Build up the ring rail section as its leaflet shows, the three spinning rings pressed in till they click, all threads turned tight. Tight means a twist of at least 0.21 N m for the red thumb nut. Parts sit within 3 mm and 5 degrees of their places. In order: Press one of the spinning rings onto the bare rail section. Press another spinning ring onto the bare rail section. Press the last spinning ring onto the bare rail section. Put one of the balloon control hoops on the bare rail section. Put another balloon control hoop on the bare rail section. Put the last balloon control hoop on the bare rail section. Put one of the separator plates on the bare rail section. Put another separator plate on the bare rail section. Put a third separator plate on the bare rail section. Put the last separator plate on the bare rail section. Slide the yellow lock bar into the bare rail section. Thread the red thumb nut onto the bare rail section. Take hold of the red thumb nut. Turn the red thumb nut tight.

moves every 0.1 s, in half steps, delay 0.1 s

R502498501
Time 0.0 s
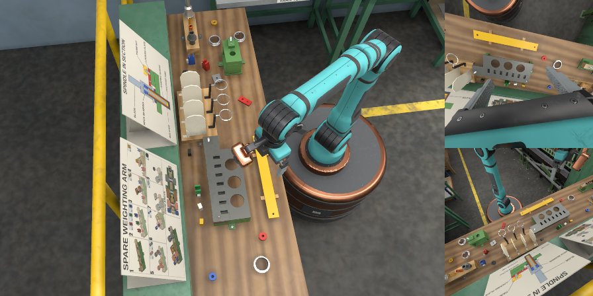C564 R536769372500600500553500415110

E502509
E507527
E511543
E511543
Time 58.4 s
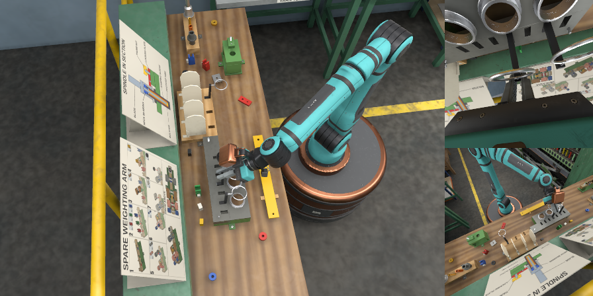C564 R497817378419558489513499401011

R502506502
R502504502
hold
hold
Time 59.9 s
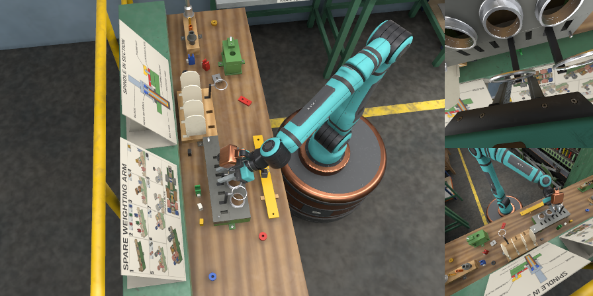C564 R497819378419557489513499401032

R506472502
R512448506
R517430519
R516428539
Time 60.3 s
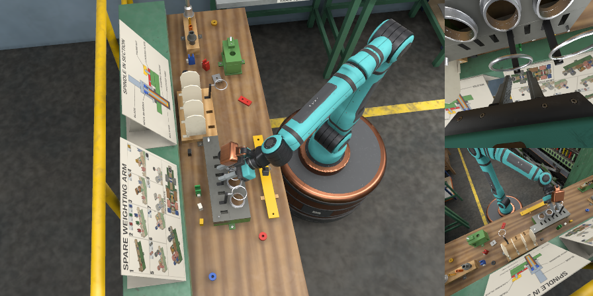C564 R498813379419557489513499401032

R509436572
R502450598
R496458614500500502500
R496462620
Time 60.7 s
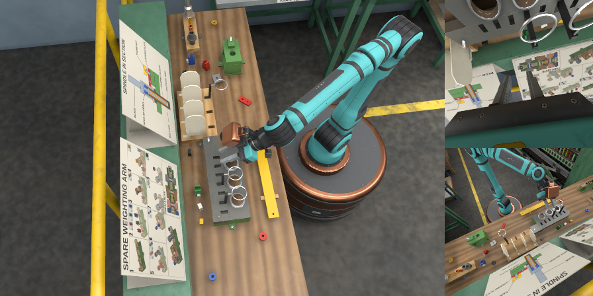C564 R499802393419557488514499401032

R496466622500500502500
R496468622500500502500
R496474624
R496480624500500504500
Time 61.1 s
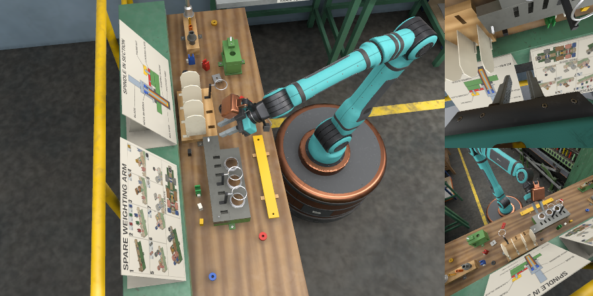C564 R498796416418556488514499401032

R498492622
R497500620
R495512614
R495522608
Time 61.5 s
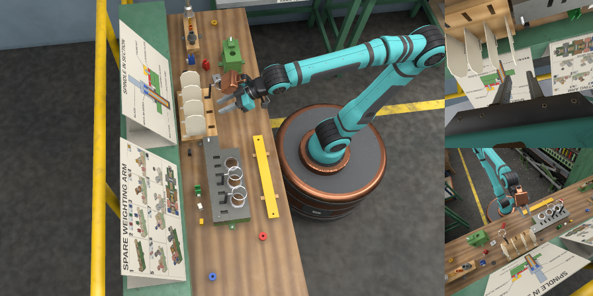C564 R497795439418555487515499401032

R497530602502500502500
R499532600
R499534598
R496538596500502502500
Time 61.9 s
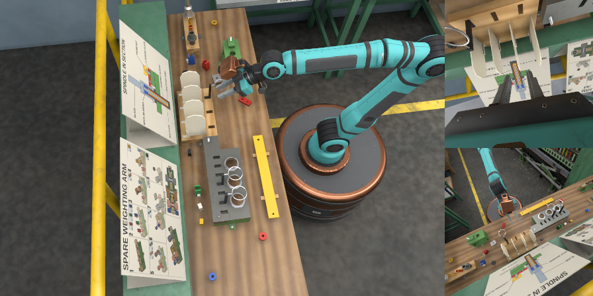C564 R496801459417554487515499401032

R496542598
R495546598
R485554587
R474560567500500502500
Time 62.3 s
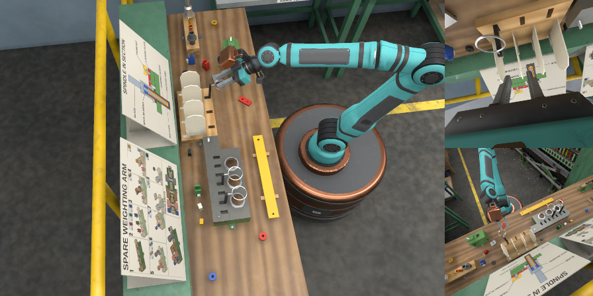C564 R495810479416553487514499401032

R469556537
R470542515
R482522503
hold
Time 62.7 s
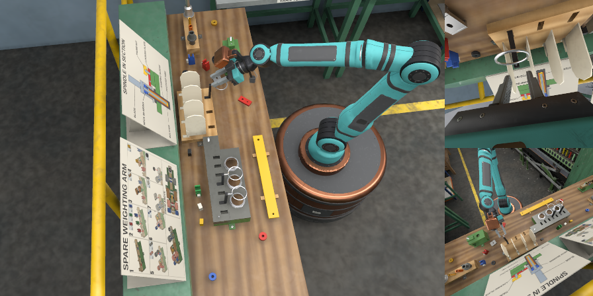C564 R489819483416553487515499401032

hold
hold
hold
R492510498502500500500
R480522497
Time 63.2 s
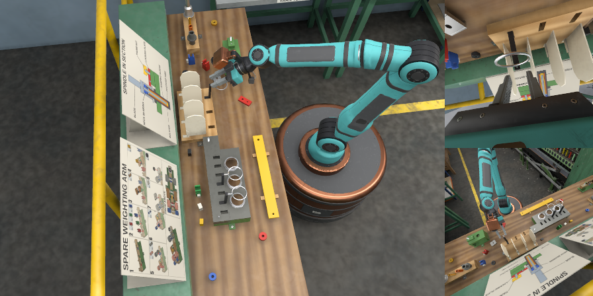C564 R489819483416553487514499401032

R474530495
R478526497
R490516498500502500500
R498506500
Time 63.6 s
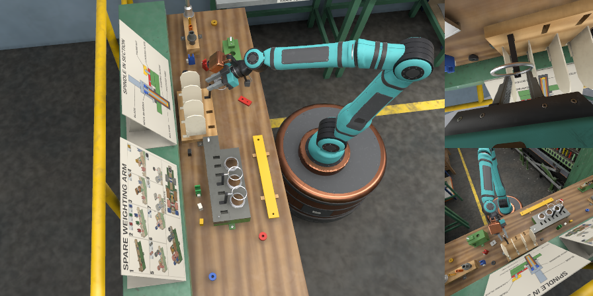C564 R484824483416553488514500401032

hold
hold
R502498500500500500468
hold
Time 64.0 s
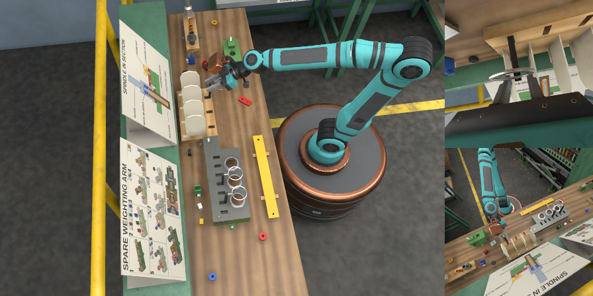C564 R484826483416553489514500401032

R502500500
hold
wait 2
R502484500
R502466500
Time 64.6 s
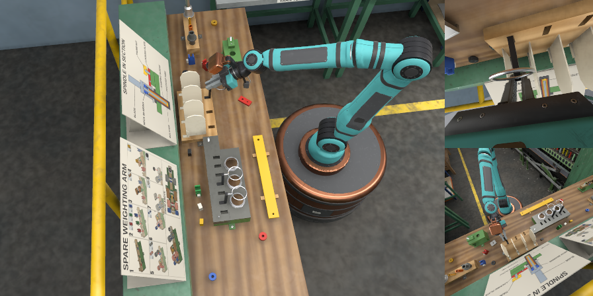C564 R484826483416553489513500401011

R504444498
R508432494
R523424473
R538426450
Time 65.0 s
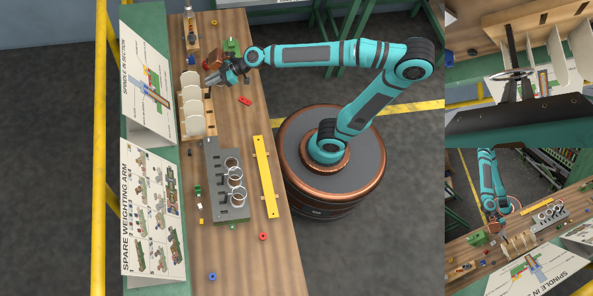C564 R484817482416554489513500401011

R553434430500500498500
R559442419
R560450413500498498500
R556454411
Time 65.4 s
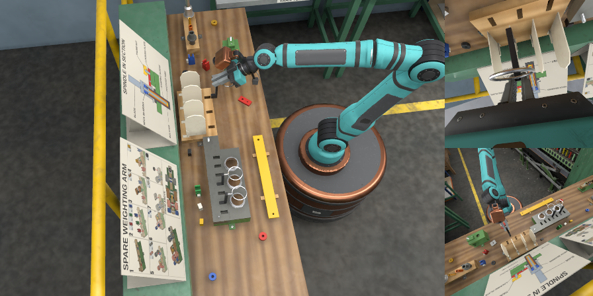C564 R493805470417554489513500401011

R553460414
R547464414500500498500
R539472413
R529480409
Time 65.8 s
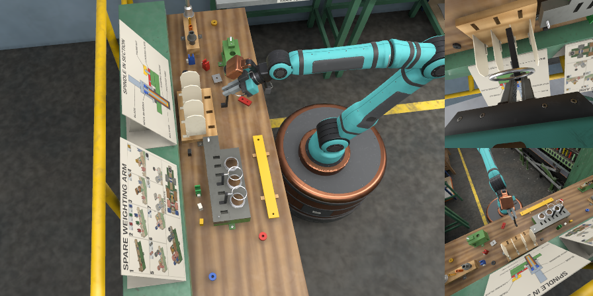C564 R503797454417555489514501401011

R516492403498500498500
R504500396
R487510390
R477512387500498498500
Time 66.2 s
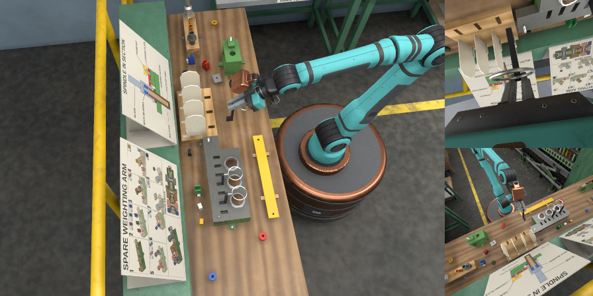C564 R506795435418556489513501401011

R469516387
R465518389
R462520393498500498500
R464522399
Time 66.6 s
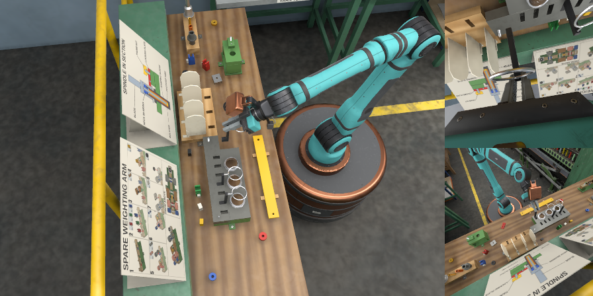C564 R501798414418557489514501401011

R471536423
R482548449
R493552476
R500544492
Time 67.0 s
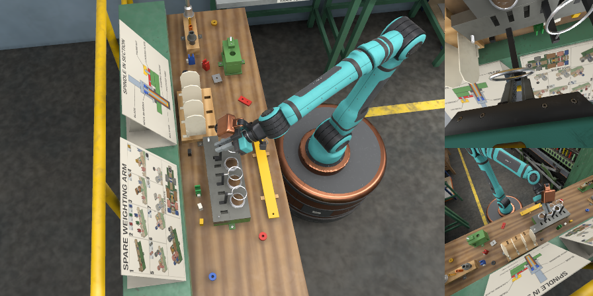C564 R495805398419557489513500401011

R502526500
R502510502500500498500
hold
hold
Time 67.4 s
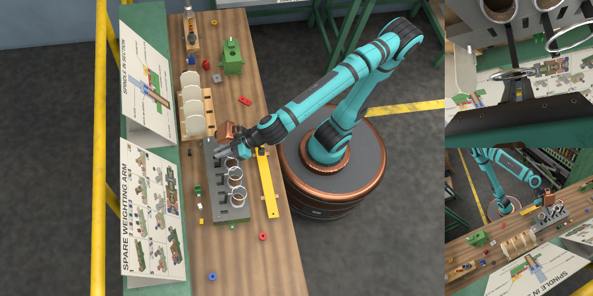C564 R495811397419557489513500401011

hold
R500498502
R500502502
R500506502
R502510502
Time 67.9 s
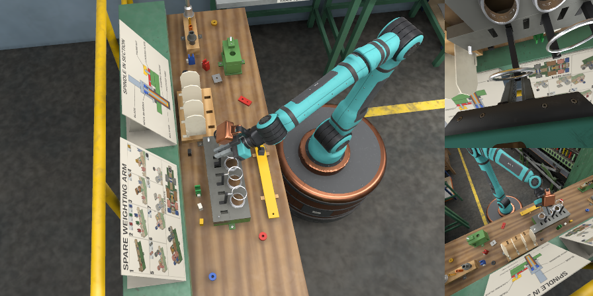C564 R494812397419558489513500401011

R502510502
R502512502
R502512500
R502512500
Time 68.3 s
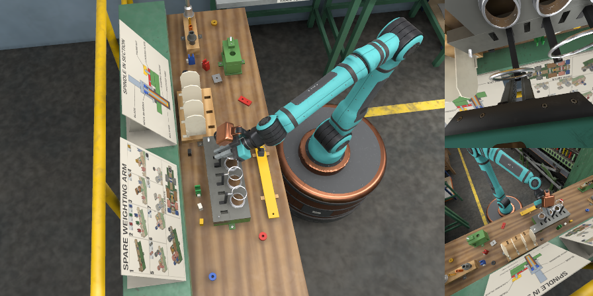C564 R495814397419558489513500401011

R502510500
R502510502
R502510502
R502508502
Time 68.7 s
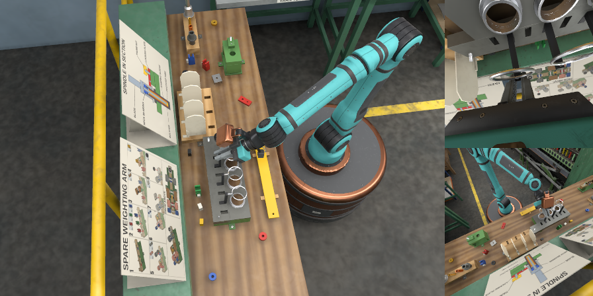C564 R495817397419558489513500401011

R502504502
hold
hold
hold
R500500500500500502521
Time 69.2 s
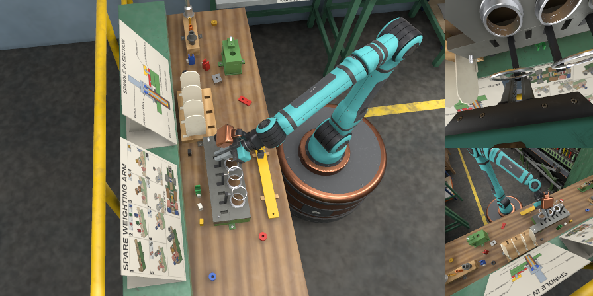C564 R495818397419558489513500401011

hold
R502498500
hold
R502496502
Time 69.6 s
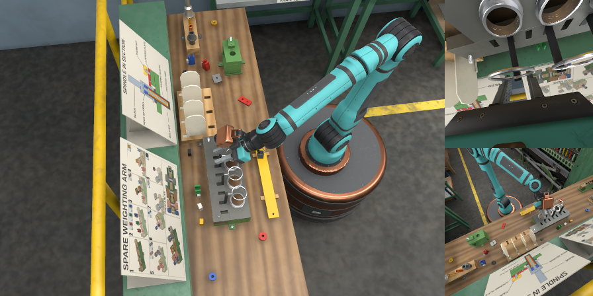C564 R494818397419557489513500401032

hold
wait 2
R506478502
R512458504
R514438511
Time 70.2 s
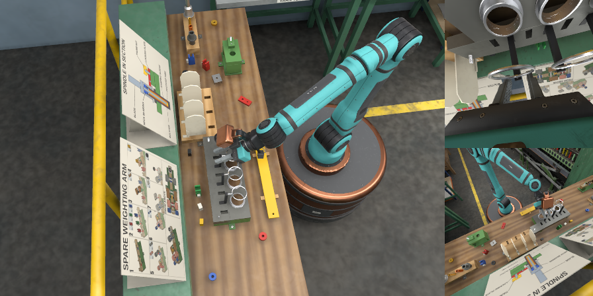C564 R495817397419557489513500401032

R511436524
R498450548
R485466573
R473478593
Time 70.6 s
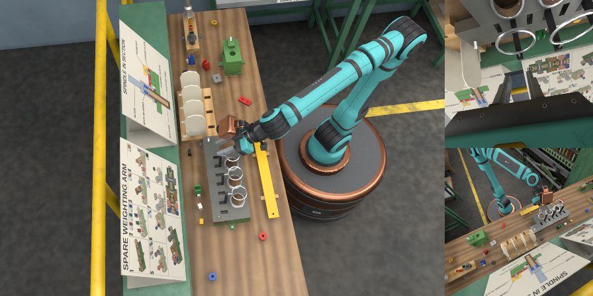C564 R496807401419557489514500401032

R470482603
R468484605500500502500
R470484605
R467492597
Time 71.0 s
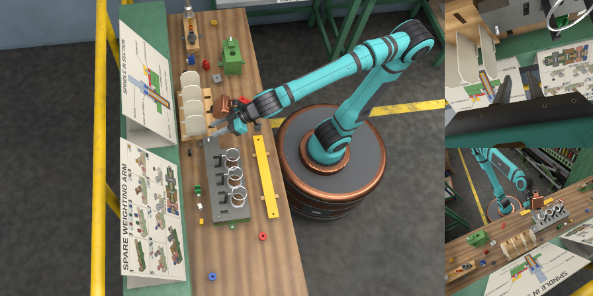C564 R490803420419557488514499401032

R465502583
R458522553
R453538527
R458544509
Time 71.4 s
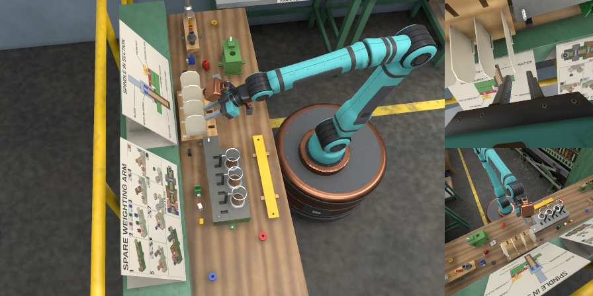C564 R483804435418557488514499401032

R470534501
R486516500
R496504500
hold
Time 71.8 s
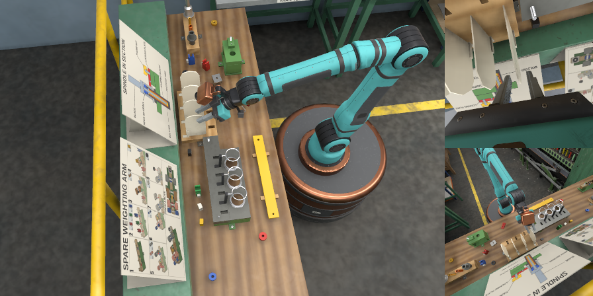C564 R476811436419557489514500401032

hold
R486502498
R472506497
R458512493
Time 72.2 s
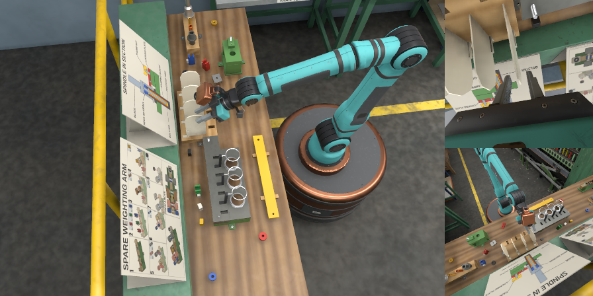C564 R474812436418557489514500401032

R456512494500500502500
R460510495
R470506497
R484502499
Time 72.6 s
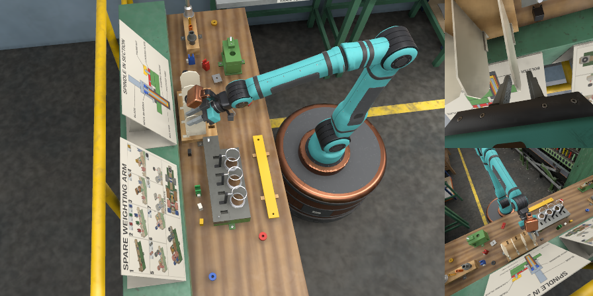C564 R466814435418556489514500401032

R496502498
R502500500
hold
hold
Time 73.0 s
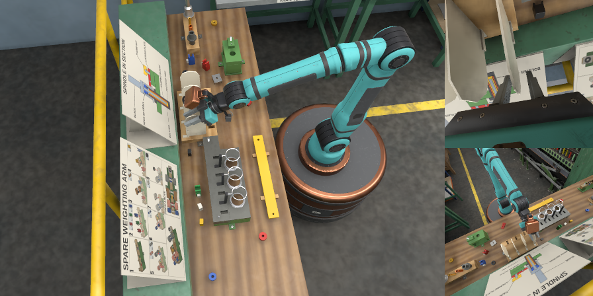C564 R465815435418556489514500401032

R502498500500500500468
hold
hold
hold
hold
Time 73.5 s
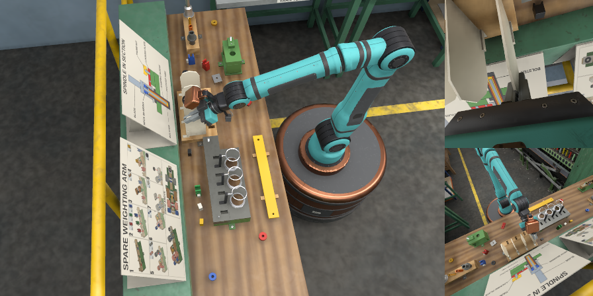C564 R465815435418556489514500401002

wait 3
R502480502
R502462500
R504436498
R508420490
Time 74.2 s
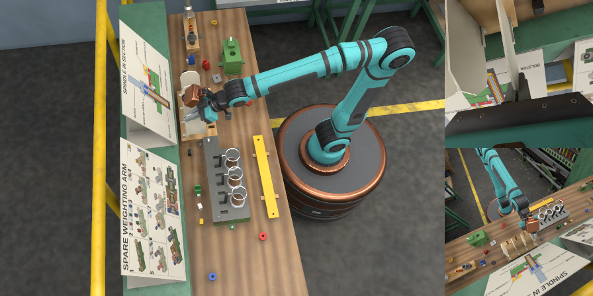C564 R465809435418556489514500401002

R517408467
R528402445
R535404427
R541406418
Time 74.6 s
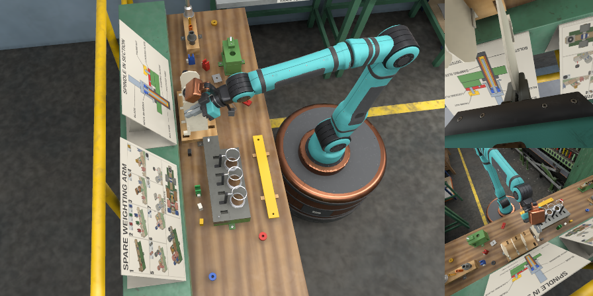C564 R468794428418556489513500401002

R543414412
R544418410
R546424406
R548432402
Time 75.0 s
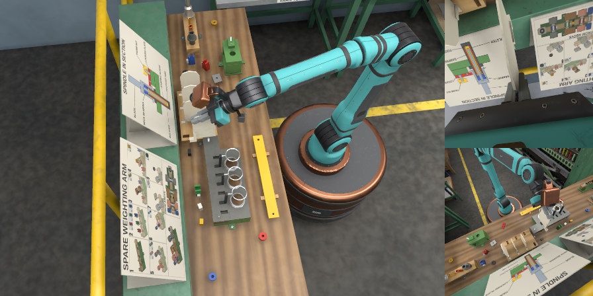C564 R477776409418556489513500401002

R550450396
R554468390
R555484388
R555492386
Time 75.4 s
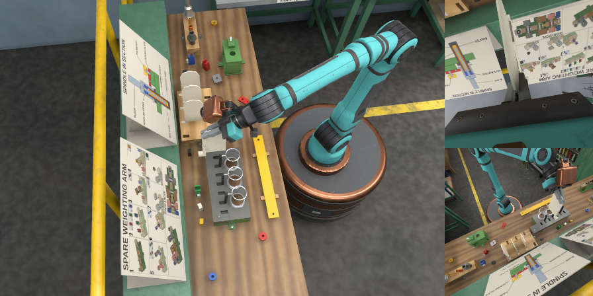C564 R486769391418556489513500401002

R555496386
R555500386
R555500388
R554504392
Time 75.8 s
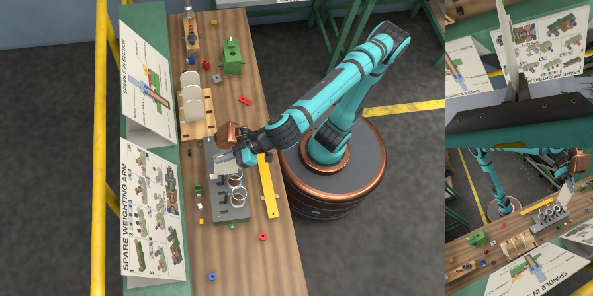C564 R496769369418556489513500401002

R544524410
R533552433
R519576463
R509592484
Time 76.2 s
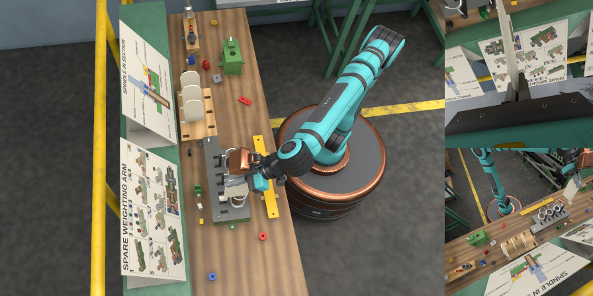C564 R504775352418556489513500401002

R504600498
R502598502
R502580504
R502558502
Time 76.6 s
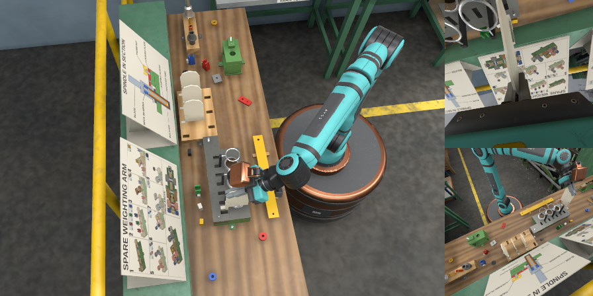C564 R504794351418556489514500401002

R502530502
hold
hold
hold
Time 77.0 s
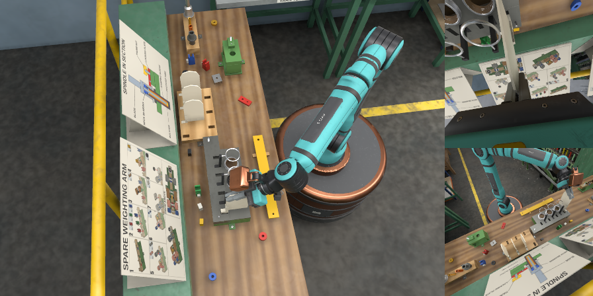C564 R505800351418556489514500401002

hold
R500498502
R500502504
R500508504500502500500
R500510504
R500510502
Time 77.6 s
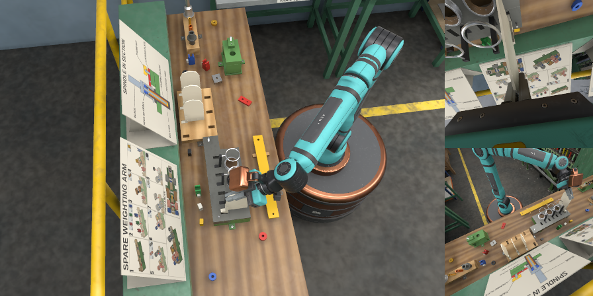C564 R504802351418556489513500401002

R502510502
R502510502
R502510502
R500510502
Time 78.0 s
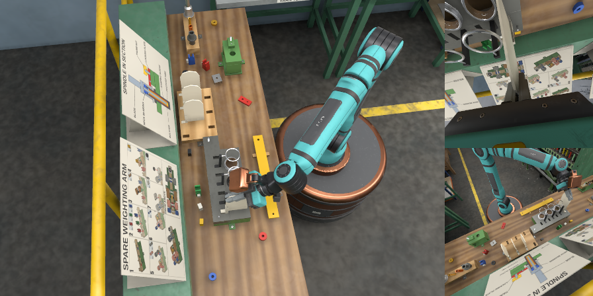C564 R504804351418556489513500401002

R500510502
R502510502
R502508502
R502508502
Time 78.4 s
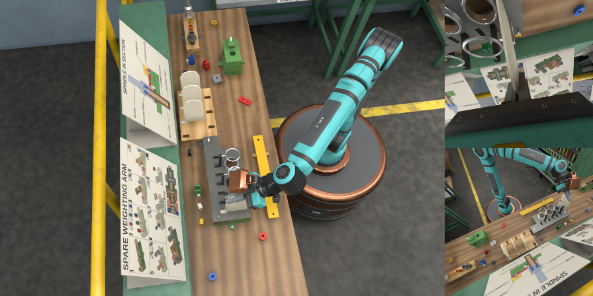C564 R504806351418556489513500401002

hold
hold
hold
R500498502500500500527
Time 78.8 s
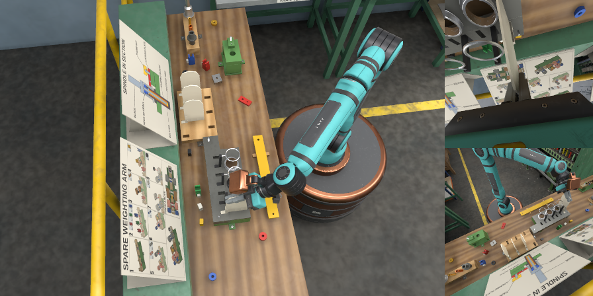C564 R504807351418556489513500401002

hold
hold
hold
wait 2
R508476504
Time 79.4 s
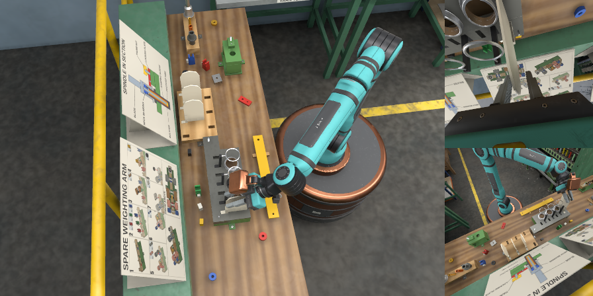C564 R504807351418556489513500401029

R516452505
R522430509
R521426517
R510440536
